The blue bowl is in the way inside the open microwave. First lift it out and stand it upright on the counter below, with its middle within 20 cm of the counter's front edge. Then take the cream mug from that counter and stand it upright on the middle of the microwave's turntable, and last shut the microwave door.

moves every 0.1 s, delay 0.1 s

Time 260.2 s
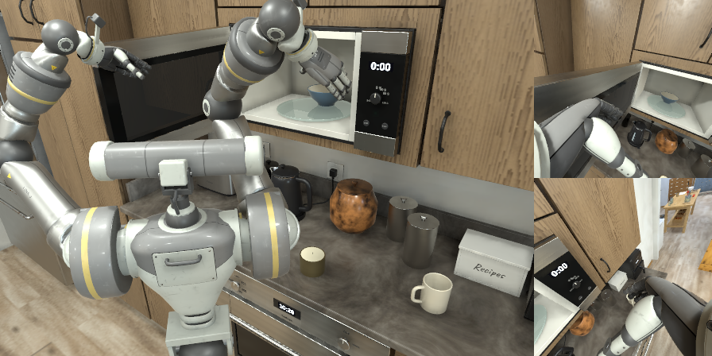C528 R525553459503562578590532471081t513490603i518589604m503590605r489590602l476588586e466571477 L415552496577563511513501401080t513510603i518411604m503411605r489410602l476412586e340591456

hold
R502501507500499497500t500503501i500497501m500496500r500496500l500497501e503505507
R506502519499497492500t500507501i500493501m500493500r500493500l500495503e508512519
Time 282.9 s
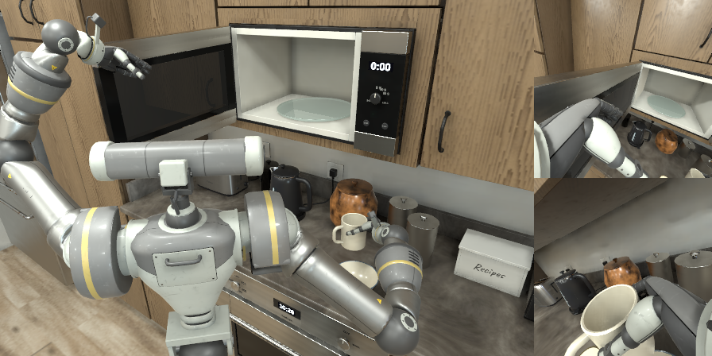C528 R558682514429548551560503580079t512492604i516586605m503581606r490579603l477582589e560675397 L415552496577563511513501401080t513510603i518411604m503411605r489410602l476412586e340591456

R464462521501498501500e513494521
R466460519500498501500
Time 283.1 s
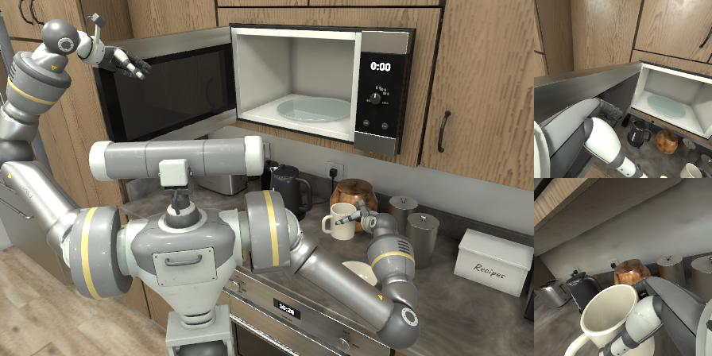C528 R552677518428547551559503581079t512492604i516586605m503581606r490579603l477582589e561675399 L415552496577563511513501401080t513510603i518411604m503411605r489410602l476412586e340591456

R468457516
R470454514500499501500
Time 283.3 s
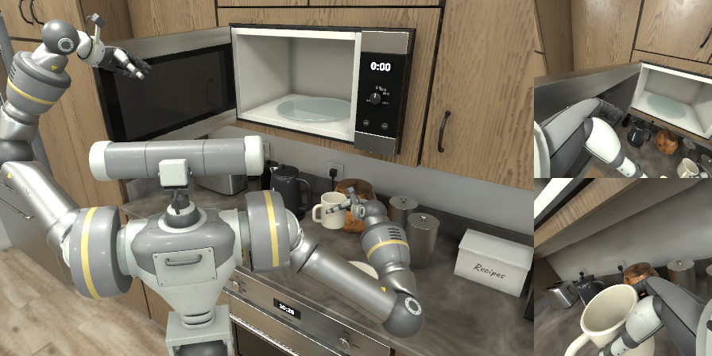C528 R544668521427547550557503582079t512492604i516586605m503581606r490579603l477582589e564672404 L415553496577563511513501401080t513510603i518411604m503411605r489410602l476412586e340591456

R471452513
R473452511500500501500t502539501r500494500
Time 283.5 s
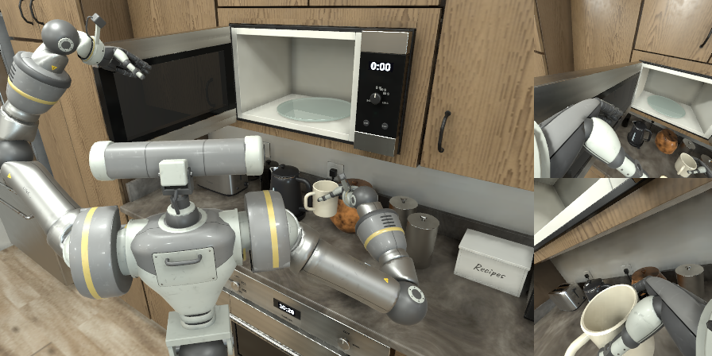C528 R538658524427547549557503582079t512492604i516586605m503581606r490579603l477582589e568669409 L415553496577563511513501401080t513510603i518411604m503411605r489410602l476412586e340591456

R476450510e516475532
R478448508500501501500e516470530
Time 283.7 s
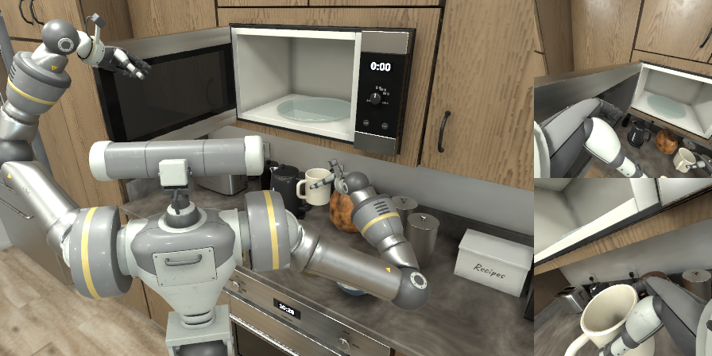C528 R531645527427547549557503582079t512492604i516586605m503581606r489579603l477582589e573662420 L415553496577563511513501401080t513510603i518411604m503411605r489410602l476412586e340591456

R479447506r501496500
R479448506500501501500
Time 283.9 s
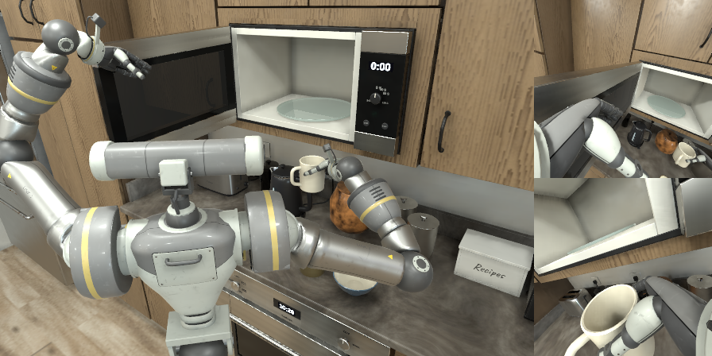C528 R527636528427546550558504582079t512492604i516586605m503581606r489579603l477582589e574658423 L415552496577563511513501401080t513510603i518411604m503411605r489410602l476412586e340591456

R480447506501502500500
R481447506
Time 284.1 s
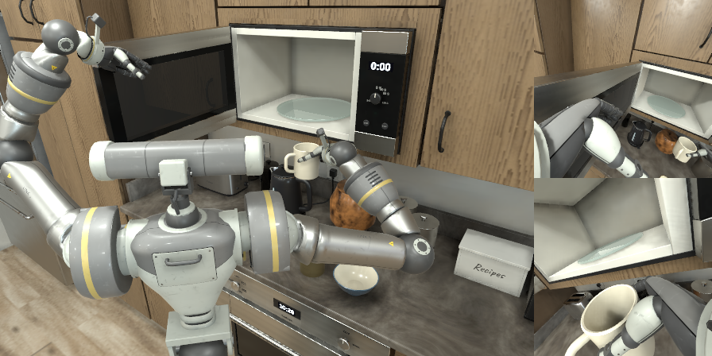C528 R523625529427546550558504581079t512492604i516586605m503581606r490579603l477582589e577651430 L415553496577563511513501401080t513510603i518411604m503411605r489410602l476412586e340591456

R481447507500502500500
R483448513500504501500
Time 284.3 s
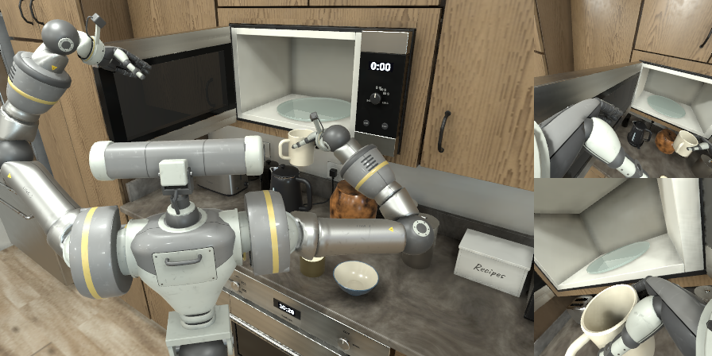C528 R519614531428546551559503580079t512492604i516586605m503581606r490579603l477582589e578642437 L415553496577563511513501401080t513510603i518411604m503411605r489410602l476412586e340591456

R487450519500506501500
R495456529500509500500
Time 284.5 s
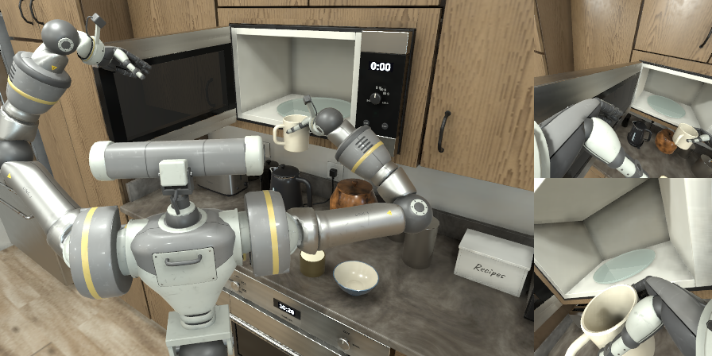C528 R515603534429546554562504578079t512492604i516586605m503581606r490579603l477582589e577631443 L415553496577563511513501401080t513510603i518411604m503411605r489410602l476412586e340591456

R503463538500512500500
R510475545500514500500e485463525
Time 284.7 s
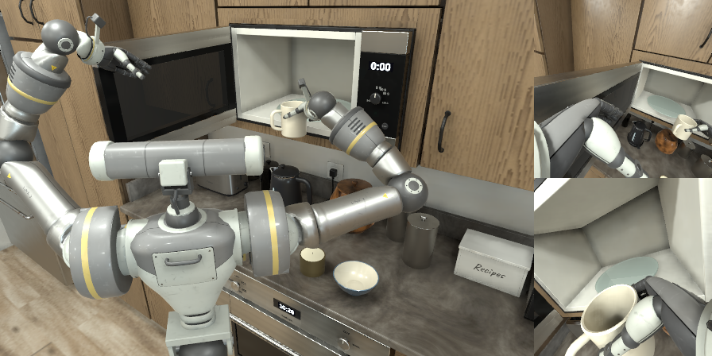C528 R515594541434546559568504573079t512492604i516586605m503581606r490579603l477582589e575620449 L415553496577563511513501401080t513510603i518411604m503411605r489410602l476412586e340591456

R516485548501515500500t501539502i500484503m501488500r500496501e484473526
R520494549501516500500
